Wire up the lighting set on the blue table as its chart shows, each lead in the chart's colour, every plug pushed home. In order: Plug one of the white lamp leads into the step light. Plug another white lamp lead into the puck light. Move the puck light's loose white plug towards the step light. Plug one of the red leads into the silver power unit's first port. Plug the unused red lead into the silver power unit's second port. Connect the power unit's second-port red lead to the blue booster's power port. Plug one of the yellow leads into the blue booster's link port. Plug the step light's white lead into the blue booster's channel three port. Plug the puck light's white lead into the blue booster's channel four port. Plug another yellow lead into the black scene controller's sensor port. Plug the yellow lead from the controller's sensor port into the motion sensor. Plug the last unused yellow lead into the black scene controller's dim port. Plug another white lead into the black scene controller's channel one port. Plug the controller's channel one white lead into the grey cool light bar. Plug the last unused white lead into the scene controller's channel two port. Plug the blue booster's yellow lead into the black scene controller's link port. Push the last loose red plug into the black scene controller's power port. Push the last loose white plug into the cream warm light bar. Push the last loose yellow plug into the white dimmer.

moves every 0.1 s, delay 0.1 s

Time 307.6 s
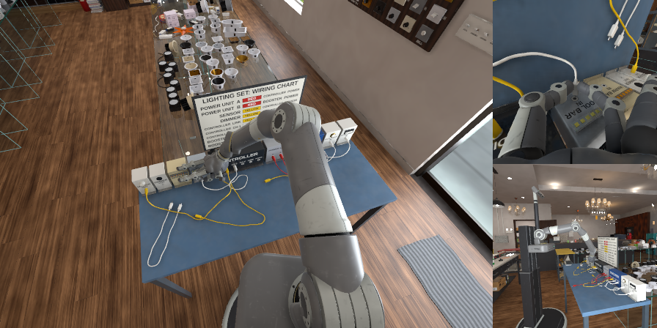C554 R449729396444582488421443477005t500486675i530625657m500514677r470626656e532599354 E505554

R500500506501500501500
hold
R500500505
hold
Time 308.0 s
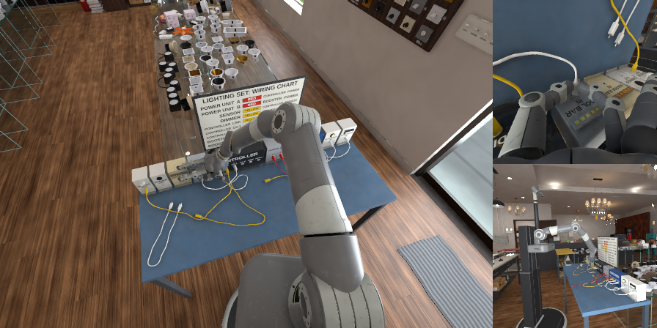C554 R449728397444582489421443477005t500486675i530625657m500514677r470626656e532599355 E505554

R500500504
hold
R500500506
R501501508501500501500
R501501510
R500501511
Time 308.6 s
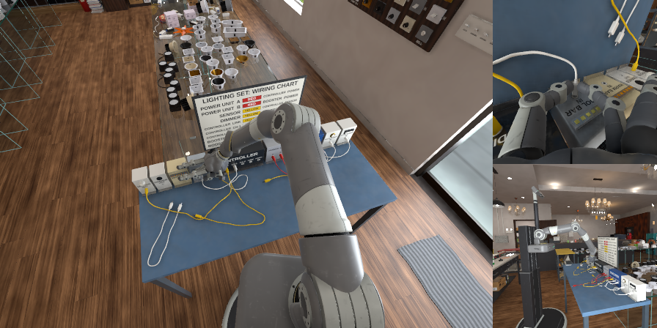C554 R449728398443582489421443477005t500486675i530625657m500514677r470626656e532600355 E505554

R500501511
R500501511502500501500
hold
hold
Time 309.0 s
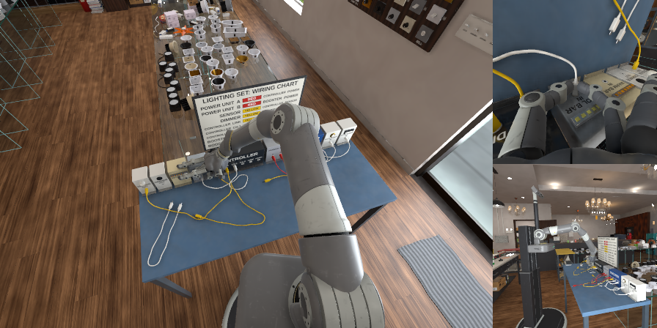C554 R449728399444582490421443477005t500486675i530625657m500514677r470626656e532600355 E505554

R501501504500499501500
R501502502
R501502502499500501500
hold
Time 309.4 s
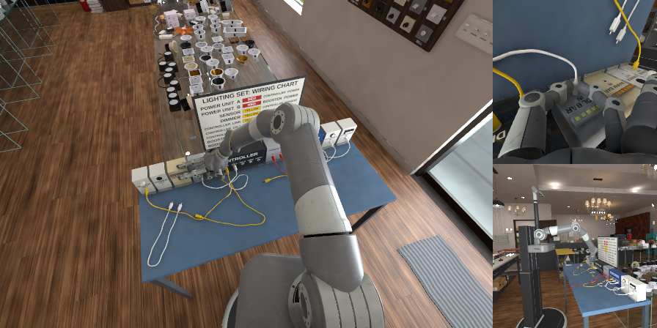C554 R449728399444582490421443477005t500486675i530625657m500514677r470626656e532600355 E505554

R501502502
hold
Rt500516492m500475488
R501502501t500506498i500501499m500491497
R501502500t500499500i500501500m500501500
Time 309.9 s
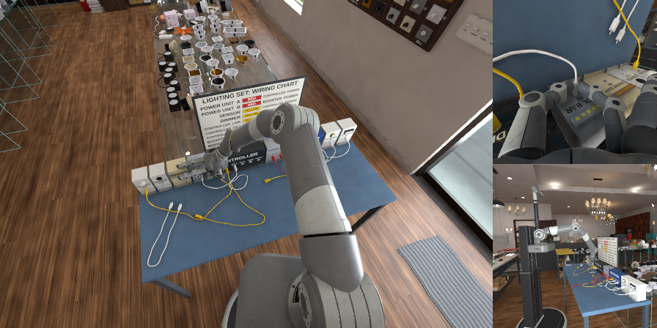C554 R449728399444582489421443477006t500486675i530624657m500515677r470626656e531600355 E505554

Rt500498500m500502500
Rt500497500m500503500
Rt500495500m500503500
R502501500t500491500m500505500
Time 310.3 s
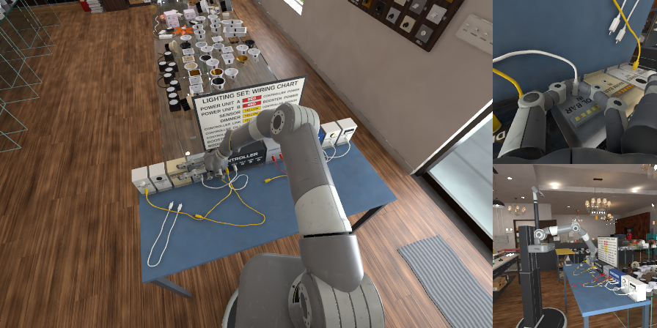C554 R449728399444582489421443477011t500484675i530625657m500518677r470626656e532600355 E505554

R505497499t500490500m500503500r500499501
R509492496500500500500t500490500
R514486487t500492501m500501501
R512483476500501499500t500497501
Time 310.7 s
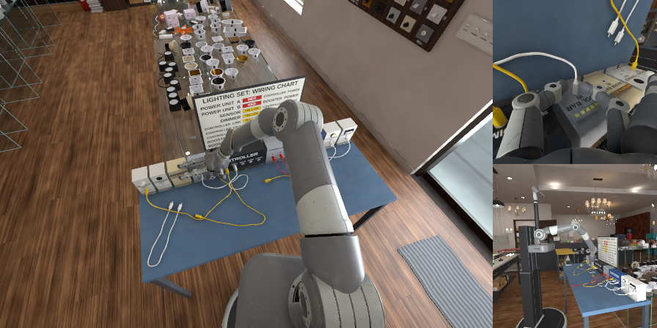C554 R452725396444582490421443477024t500474676i530625657m500521677r470625656e535594353 E505554

R502485469501503494500t500501500
R490491466502505490500t500503500
R480496470502506488500
R476498477502506486500e440474475
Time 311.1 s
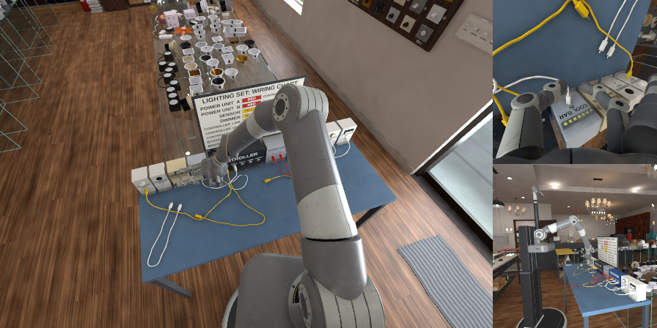C554 R450720382454589496413454481024t500475676i530625657m500522678r470625657e525579347 E505554

R474498481502506486500e436480471
R475498482502507487500e436485467
R475498483502507486500e438491463
R473498482501506486500e440497461
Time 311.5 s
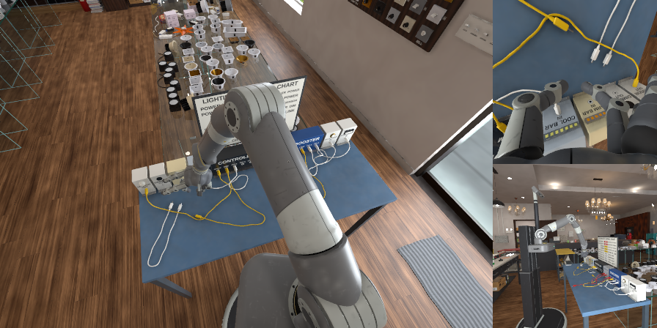C554 R439720374473596502404473490023t500476676i530625657m500522678r470625657e499573334 E505554

R472499481501506486500e443503459
R472500481501507485500e448509460
R474503482501507485500e454516464
R476506484501506487500e459521469
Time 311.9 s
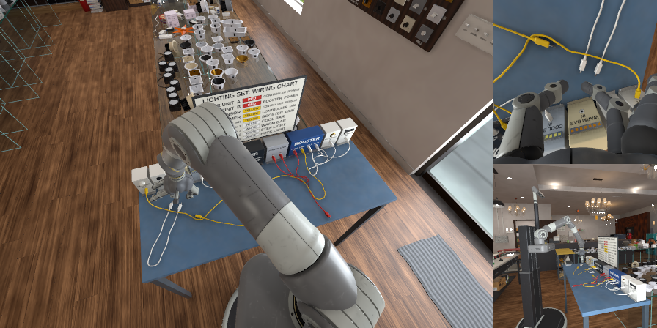C554 R428720366494600504400494500023t500476676i530625657m500522678r470625657e477576318 E505554

R483509489500504491500
R490509494500502495500
R497506498
hold
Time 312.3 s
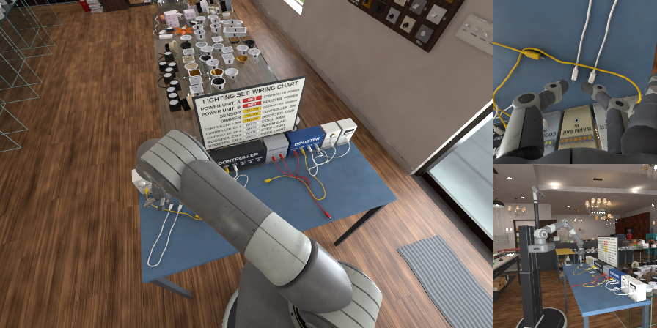C554 R423724363503600504400503505023t500476676i530625657m500522678r470625657e469583312 E505554

hold
R500506497500504500500
R500513495500507500500
R500516495500508500500
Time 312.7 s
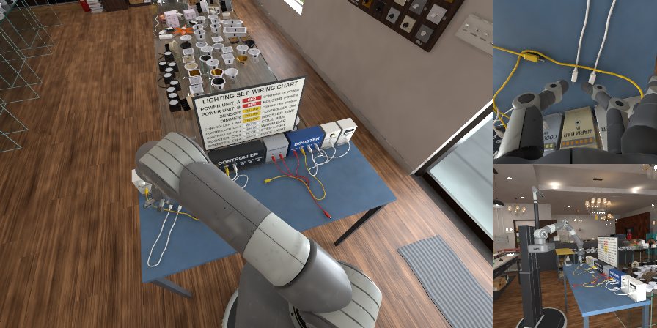C554 R423727362503600504401503510023t500476676i530625657m500522678r470625657e467585312 E505554

R500515496500508500500
R501516498500505500500
R501516499
R501513500
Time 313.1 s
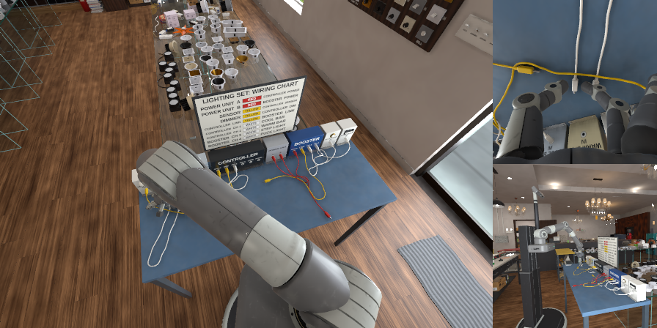C554 R423734361504600503402503518023t500476676i530625657m500522678r470625657e465591312 E505554

R501508500
R500503499
hold
hold
Rt500505500m500496501
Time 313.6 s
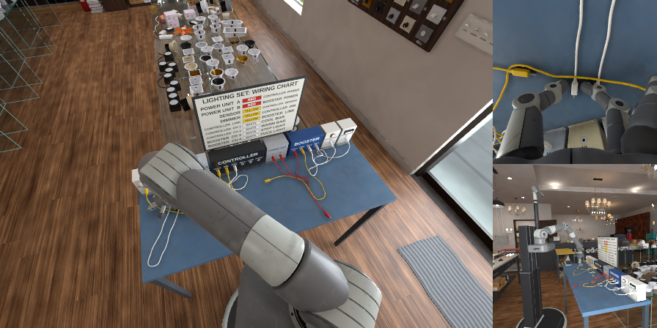C554 R423736361503600503402503518022t500476676i530625657m500521677r470625657e465592312 E505554

hold
Rt500505500
Rt500505500m500495500
Rt500505500m500495500
